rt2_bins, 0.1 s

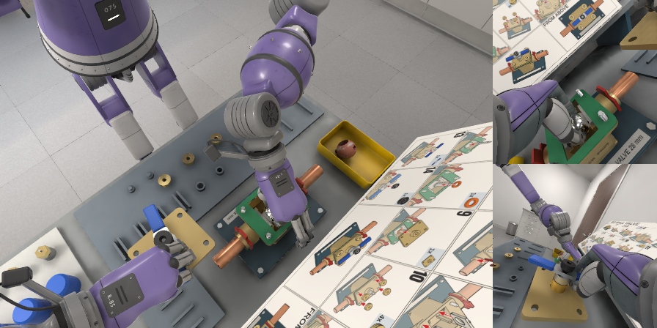R 518 -184 143, -7 46 -89, 25 87 43, 0, tips 16 45 121, 24 52 124, 5 41 119, -11 43 56. L 558 -4 48, 8 0 -100, -97 22 -8, 48, tips 13 -15 125, 18 -50 125, 4 -106 125, -12 -107 122. Base. Camera 655 -160 605, -37 30 -88, 66 75 -2

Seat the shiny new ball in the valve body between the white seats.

0 128 128 128 128 128 128 255 128 128 128 128 128 128 128 128 128 128 128 128 127 128 129 128 128 128 165 128 128 128 128 128 128 128 128 128 128 128 128 128 128 128
